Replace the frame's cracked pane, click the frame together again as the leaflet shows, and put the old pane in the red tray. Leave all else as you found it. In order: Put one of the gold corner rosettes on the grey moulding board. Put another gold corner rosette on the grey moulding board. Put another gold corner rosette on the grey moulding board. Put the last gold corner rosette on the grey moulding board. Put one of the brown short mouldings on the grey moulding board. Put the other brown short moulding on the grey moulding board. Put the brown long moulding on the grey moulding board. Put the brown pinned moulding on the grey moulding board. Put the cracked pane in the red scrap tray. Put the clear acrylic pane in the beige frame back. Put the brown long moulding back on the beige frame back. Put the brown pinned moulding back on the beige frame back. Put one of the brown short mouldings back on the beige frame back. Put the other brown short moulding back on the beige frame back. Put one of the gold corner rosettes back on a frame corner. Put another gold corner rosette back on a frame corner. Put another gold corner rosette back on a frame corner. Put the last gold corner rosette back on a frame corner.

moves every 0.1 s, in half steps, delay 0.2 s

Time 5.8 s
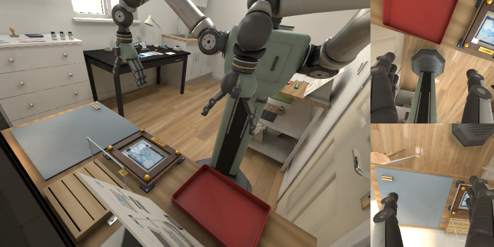C533 R442565435500600500592500460126t500425645i523574647m500574647r477574647e471473503 L540562359501600500409501541126t500576645i523426647m500426647r477426647e613473363

R503498503 L503498503
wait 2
R503502503498500499500
R503506505497500497500 L503500500
R505508507495500496500
R506510508494500495500
R508514509492500494500e489528522
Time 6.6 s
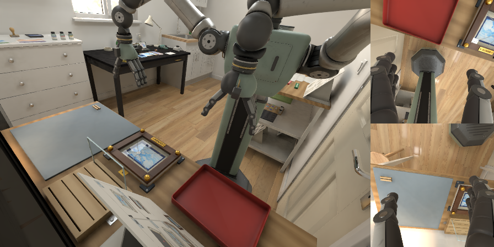C533 R442566436501600498591498460126t500425645i523574647m500574647r477574647e470474504 L540562359501600500409501541126t500576645i523426647m500426647r477426647e613473363

R509516508492500494500e488534524
R513520506491500492500e488536521
R516524503491498489500e486540522
R518528500489496488500e483546520
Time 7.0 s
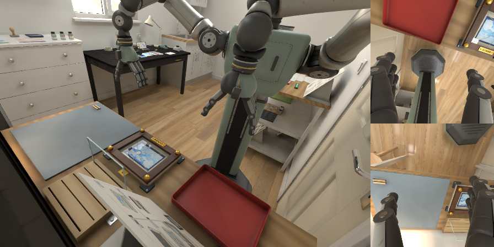C533 R443570437506600493591491460126t500425645i523574647m500574647r477574647e469480509 L540562359501600500409501541126t500576645i523426647m500426647r477426647e613473363

R523530498489496488500e483550520
R528532492488494487500e483554520
R533534483488490487500e480558512
R538536477486488486500e479562509
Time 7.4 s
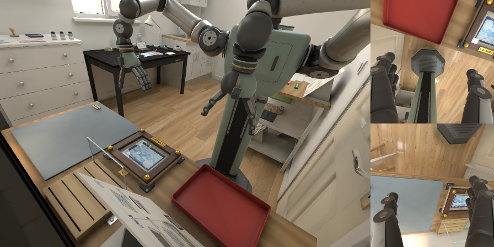C533 R447576437516598485591480463126t500425645i523574647m500574647r477574647e466489514 L540562359501600500409501541126t500576645i523426647m500426647r477426647e613473363

R543534471485488487500e479566503
R548532465485486487500e477570499
R552530457485482487500e475568486
R560528451485478487500e474566478
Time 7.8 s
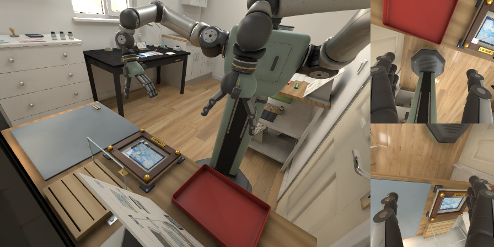C533 R455584431527593476591467474126t500425645i523574647m500574647r477574647e462502517 L540562359501600500409501541126t500576645i523426647m500426647r477426647e613474363

R564524447483476489500e476564469
R566518444485474490500e473558464
R570512442484470491500e475550452
R572508443485468493500
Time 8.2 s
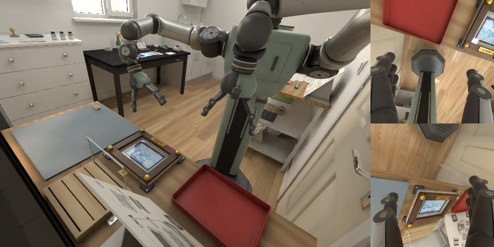C533 R470591418542586472590456497126t500425645i523574647m500574647r477574647e456519511 L540562359501600500409501541126t500576645i523426647m500426647r477426647e613474363

R573502442485468496500
R574498444487466500500e479532435
R571494450487466502500e482516432
R569490453488464505500e481502426
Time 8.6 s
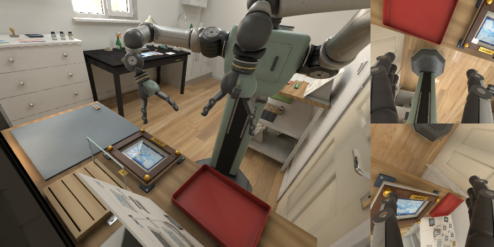C533 R483592407551582474586453520126t500425645i523574647m500574647r477574647e452526502 L540562359501600500409501541126t500576645i523426647m500426647r477426647e613474363

R565492461489464507500e484492426
R558488465489464509500e488486427
R553488472491464513500e495478425
R544488477493466515500e497470429
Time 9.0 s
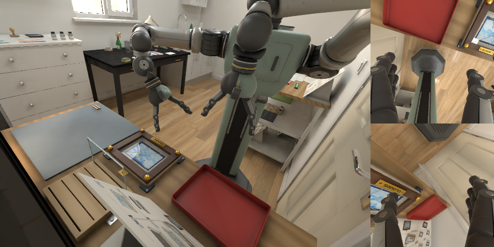C533 R497591397554582481579459546126t500425645i523574647m500574647r477574647e449527487 L540562359501600500409501541126t500576645i523426647m500426647r477426647e613473363

R535486480494468516500e504460430
R529488485494470519500e508454436
R522488490496470520500e508450441
R512488492497472521500e513444445
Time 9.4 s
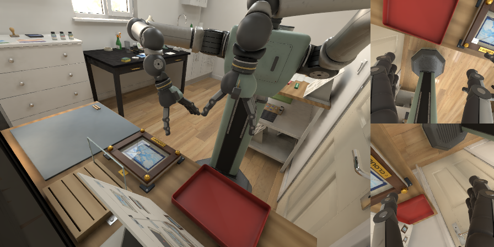C533 R506588392547587490568471567126t500425645i523574647m500574647r477574647e448521471 L540562359501600500409501541126t500576645i523426647m500426647r477426647e613474363

R502488494497476521500e518440455
R497488497497478521500e520442462
R493486499499480523500e520444464
R487484500499482523500e522446468
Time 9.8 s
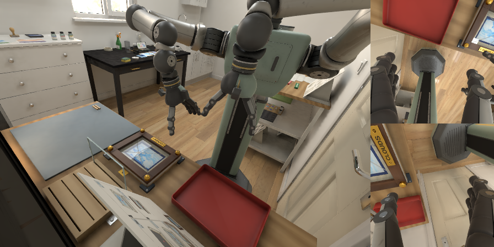C533 R507586391534594496557483580126t500425645i523574647m500574647r477574647e450509461 L540562359501600500409501541126t500576645i523426647m500426647r477426647e613474363

R483484499499486523500e524446475
R482486500500488521500e522450480
R480484502500488518500e524454484
R480484502500490518500e522458487
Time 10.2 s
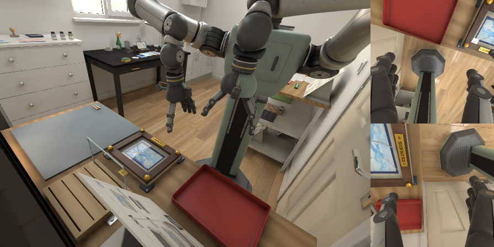C533 R503584390517599499548493588126t500425645i523574647m500574647r477574647e456494454 L540562359501600500409501541126t500576645i523426647m500426647r477426647e613473363

R482484503500492516500e522460490
R482486503501494514500e518466491
R485488503501496511500e516474493
R489490501501496508500e512480495
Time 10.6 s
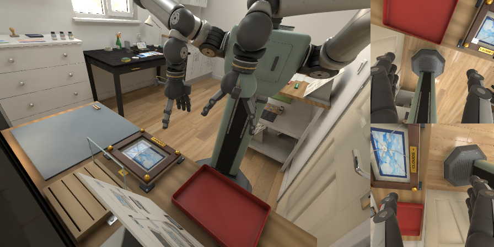C533 R498581391505600500542498591126t500425645i523574647m500574647r477574647e460485453 L540562359501600500409501541126t500576645i523426647m500426647r477426647e613473363

R493492502499498507500e510486495
R496494502e507492495
R500496503500500503500
hold
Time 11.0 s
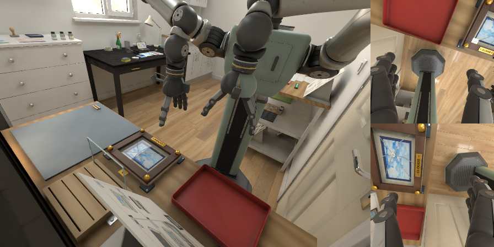C533 R495579391501600500541500591126t500425645i523574647m500574647r477574647e462482453 L540562359501600500409501541126t500576645i523426647m500426647r477426647e613473363

hold
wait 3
R504496501
hold
hold
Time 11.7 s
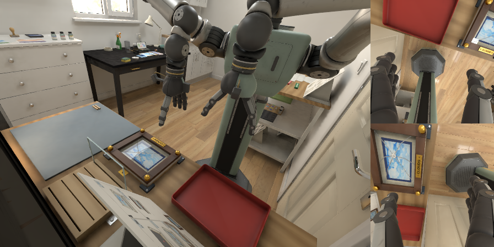C533 R495579391500600500541500591126t500425645i523574647m500574647r477574647e463482452 L540562359501600500409501541126t500576645i523426647m500426647r477426647e613473363

hold
B502497498
R503498503 B507489493
B514477486
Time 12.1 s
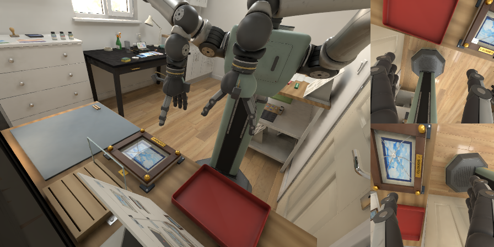C533 R495579391500600500541500591126t500425645i523574647m500574647r477574647e463482452 L540562359501600500409501541126t500576645i523426647m500426647r477426647e613473363

B520466480
B526457474
L492500504 B529451470
B531447467
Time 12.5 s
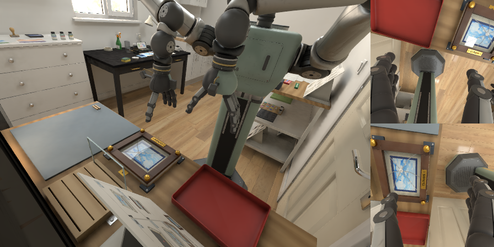C533 R480579394500600500545500589126t500425645i523574647m500574647r477574647e452482456 L523562360500600500411500545126t500576645i523426647m500426647r477426647e599474361

B532446466
B531448468
B529451470
B525458474
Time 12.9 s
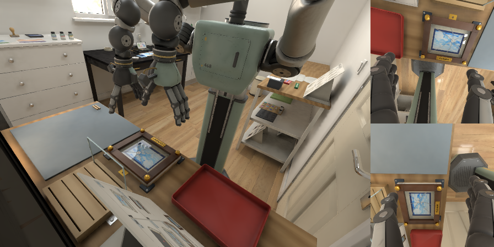C533 R446579404500600500554500584126t500425645i523574647m500574647r477574647e426482467 L485562366501600500416501554126t500576645i523426647m500426647r477426647e563473359

B520466478
B514476485
B507488493
hold
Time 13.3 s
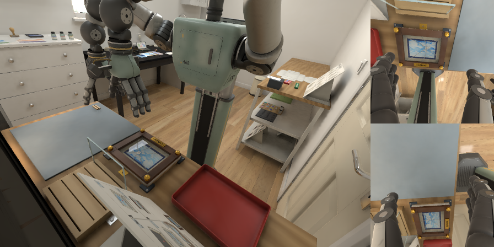C533 R421579413500600500560500580126t500425645i523574647m500574647r477574647e405482479 L457562372501600500420501560126t500576645i523426647m500426647r477426647e533473359

hold
hold
hold
hold
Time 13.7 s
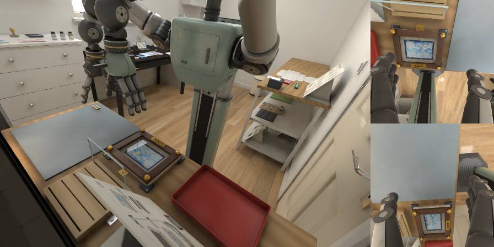C533 R421578414500600500560500580126t500425645i523574647m500574647r477574647e402481481 L456562373501600500420500560126t500576645i523426647m500426647r477426647e529473359

hold
hold
hold
L504498500 E503501
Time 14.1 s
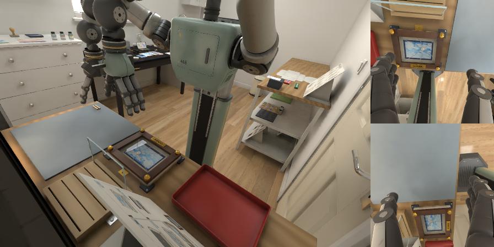C533 R419579414500600500561500580126t500425645i523574647m500574647r477574647e401482481 L455562373501600500420501560126t500576645i523426647m500426647r477426647e528473360

E521506
E551514
E580521
E594525
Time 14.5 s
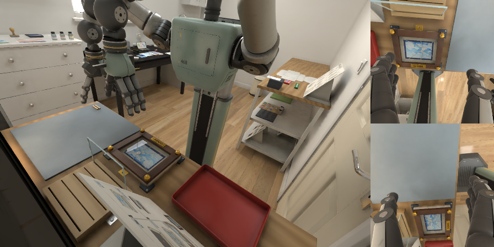C533 R420579414500600500560500580126t500425645i523574647m500574647r477574647e401482481 L455562373501600500420501560126t500576645i523426647m500426647r477426647e528473360

E585523
E558516
hold
hold
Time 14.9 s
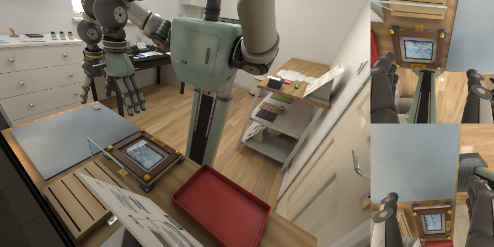C533 R420579414500600500561500580126t500425645i523574647m500574647r477574647e401482481 L455562373501600500420501560126t500576645i523426647m500426647r477426647e528473360

hold
hold
hold
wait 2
Li500496498r500496498
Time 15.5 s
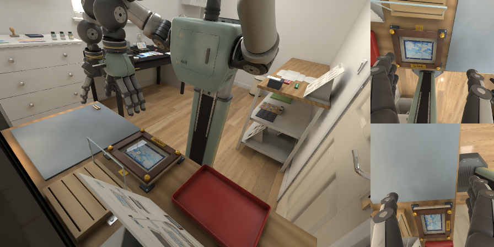C533 R420579414500600500560500580126t500425645i523574647m500574647r477574647e401482481 L455562373501600500420501560126t500576645i523426647m500426647r477426647e528473360

Li500487494r500487494
Li500482490r500482490
Li500476485r500476485
hold
Li500488491r500488491
hold
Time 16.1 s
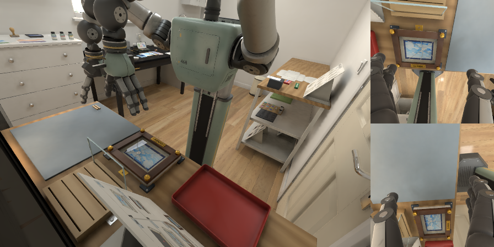C533 R420579414500600500560500580126t500425645i523574647m500574647r477574647e401482481 L455562373501600500420501560126t500576645i523409638m500426647r477409638e528473360

hold
Rt500501500i500499500m500499500r500499500 L509504496500490500500t500498500m500501500e503498500
R503496500t500502501 L515512490500480500500t500495500m500505500e509494499
R503496500t500511504i500495502m500495502r500495502 L520516483500470500500t500492500m500508500e512502489
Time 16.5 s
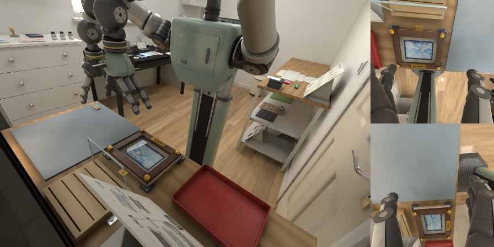C533 R420579414500600500560500580126t500425645i523574647m500574647r477574647e401482481 L455562373501600500420501560126t500576645i523398629m500426647r477398629e528473360

Rt500502500i500498500m500498500r500498500 L523518481500464500500t500490500m500510500
Rt500507502i500496501m500496501r500496501 L523522481500464500500t500489500m500511500
Rt500514503i500493502m500493502r500493502 L523522481501464502500t500491500m500511500
Rt500497498i500502499m500502499r500502499 L525522480500462500500t500493500m500511500
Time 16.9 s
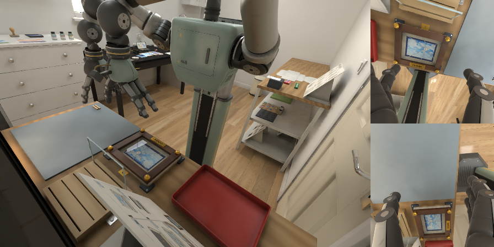C533 R420579414500600500560500580122t500430647i523570648m500570648r477570648e401482481 L459566369501600500408501539113t500567645i523397629m500436647r477397629e531475356

Rt500503500i500498500m500498500r500498500 L525522480500462500500t500494500m500511500
Rt500491496i500504498m500504498r500504498 L524522483498462501500t500494500m500511500
L523520481498462501500t500493499m500511497
Rt500494498 L523520481500462500500t500493499m500511492
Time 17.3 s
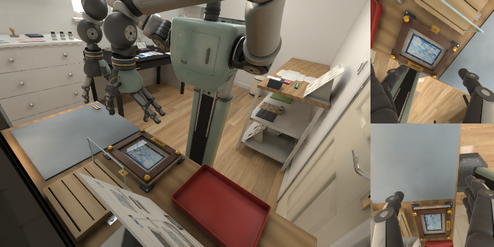C533 R420579414500600500560500580117t500434647i523568648m500568648r477568648e401482481 L464571365501600501401501512092t500558646i523397629m500449647r477397629e535479350

R506500498 L523522481500464500500t500492499m500511488
R521508485 L525522480500462500500t500492499m500511487
R538514471 L523520481500462500500t500491496m500510491
R552520459 L525522480500464500500t500490493m500510495
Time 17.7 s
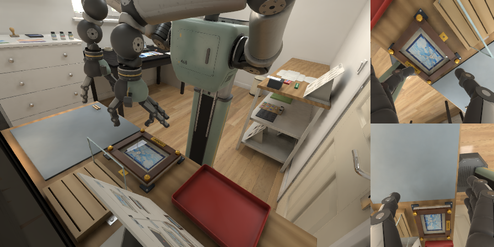C533 R420579414500600500561500580125t500428645i523570647m500570647r477570647e401482481 L468576361501600500401501487072t500552645i523397629m500462640r477397629e538483347

R560524453 L525522480500464500500t500490490m500508498
R563524450e519502420 L523522481500462500500t500490487m500503499e517516486
R563522450e525502421 L523522481500462500500t500490490m500503500e516512488
R561522452500500497500e526508423 L523520481498462501500t500491494m500502500e515500494
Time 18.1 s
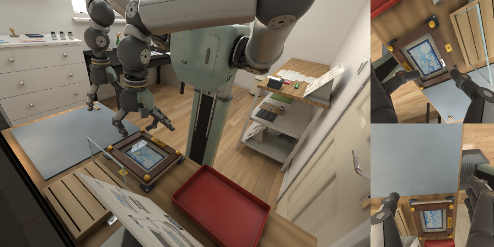C533 R429583405500600500561500580126t500427645i523571647m500571647r477571647e403482468 L473581357501600500408501460049t500540639i523397629m500473631r477397629e542487342

R560524453 L523520481500464500500t500493498e515500494
R561524452 L522520482500464500500t500496501m500501500e515510490
R561524452 L522522482500462500500t500500501i500502502m500507497r500502502e515518487
R561524452500498500500 L519524479500462500500t500497500i500499500m500500499r500499500
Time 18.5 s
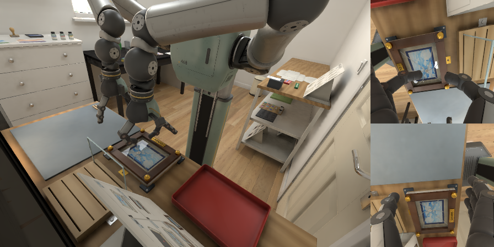C533 R442589394501600501561498580126t500427645i523571647m500571647r477571647e409483452 L477585352500600500423500436035t500529629i523397629m500476631r477397629e546488341

R561524452 L518526477500462500500m500499500
R561524452 L511530475500462500500
R558524454 L504534470498464501500
R560524453 L498542470498464501500
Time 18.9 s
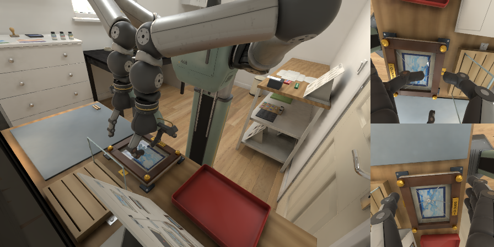C533 R456594383501600502560498580126t500427645i523571647m500571647r477571647e417487436 L481591348501600500445501416031t500527629i523397629m500478630r477397629e550492338

R558524454499500498500e549522445 L494546467500464500500
R540528467 L497550478500476500500
R522532482 L499548491498488501500
R509520496 L499528498
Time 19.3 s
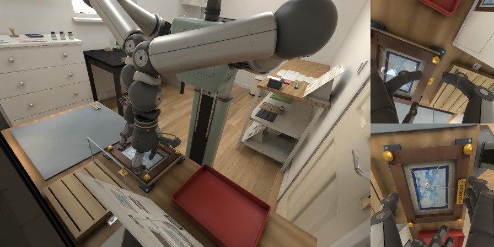C533 R469600373502600502560497580126t500427645i523571647m500571647r477571647e427492423 L481600340500600500470500405031t500525629i523398630m500477630r477398630e549499335

hold
R500498503 L501498504500500500500
L501498504
R501500502 L500502503t500499500m500501500
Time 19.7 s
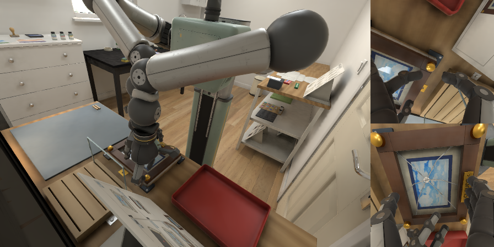C533 R472604370502600502560497580126t500427645i523571647m500571647r477571647e430495419 L481607339500600500475500403031t500525629i523398630m500477630r477398630e548504334

R500508500 L502514503t500495500m500505500
R502518499 L505528504t500492500m500508500
R503518500 L505526504t500489500m500511500
R501512502 L502516503t500490499m500505500
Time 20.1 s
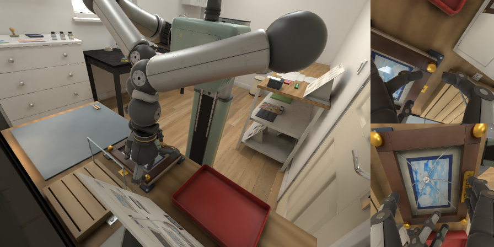C533 R472605370502600502560498580126t500427645i523571647m500571647r477571647e430495419 L481608339500600500475500403029t500524629i523398630m500478630r477398630e548504334

R500508503 Lt500493500m500505500
R500508503 Lt500504500m500501500
R500510503 Lt500500497i500501501m500510495r500501501
R500514503 Lt500493493i500504503m500518489r500504503
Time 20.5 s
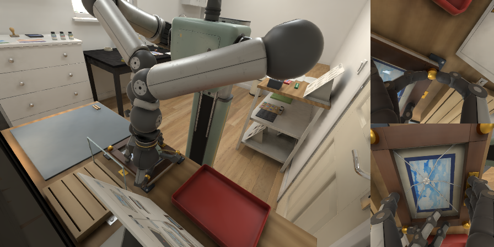C533 R472608369502600502560497580126t500427645i523571647m500571647r477571646e430498418 L482612339500600500475500403013t500515630i523398630m500485630r477398630e548507333

R501516504 Lt500487491i500507506m500522485r500507506
R501518504 Lt500488492i500507506m500521486r500507506
Rr500499501 Lt500486492i500506505m500523486r500506505
Ri500499501m500499501 Li500507505r500507505
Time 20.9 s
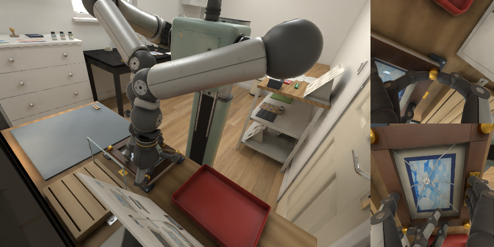C533 R472608369502600502560497580126t500427645i523572646m500572646r477572646e430498418 L482613340500600500475500403012t500517628i523402633m500487629r477402633e547507333

Lm500523485
Rr500498501 Lt500486491i500505504r500504503
Ri500498501m500498501 Li500505504m500522485r500504502
hold
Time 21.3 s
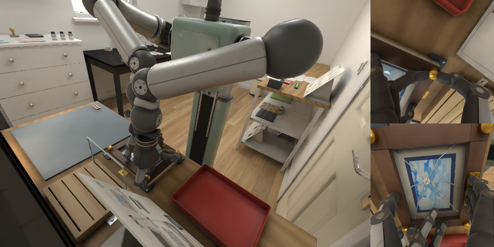C533 R472608369502600502560497580126t500427645i523572647m500572646r477572646e430498418 L482612340500600500475500403011t500517629i523407637m500488630r477410639e547507333

Lt500487492i500504503m500521486r500502501
Rr500498501 L499496498r500504502
L499492498m500521487r500505503
Rt500501501m500498501 L499490498t500488492
Rr500497501 L500486500
